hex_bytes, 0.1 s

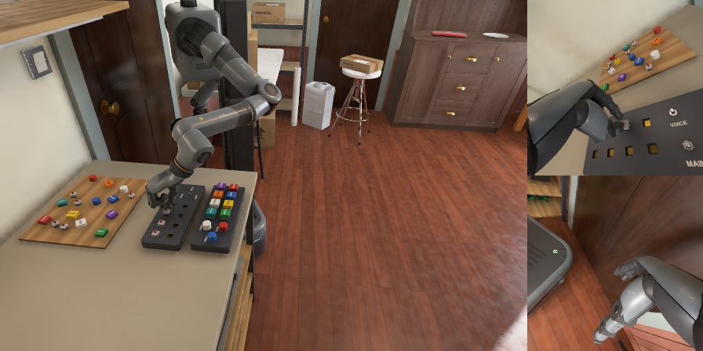R -395 900 1676, 23 97 8, -90 25 -35, 96, tips 17 -13 122, 29 106 123, 6 107 125, -18 107 121. L -287 602 696, -5 100 -2, 97 5 22, 0, tips 17 -36 123, 24 -55 124, 6 -44 75, -13 -41 67. Base. Camera 1468, 0 58 82, 100 -1 0

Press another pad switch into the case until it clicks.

8008008008008008000008008008008008008008008008008008008007FD8028318008007F1FFE8008008008008008008008008007FF805812800800800
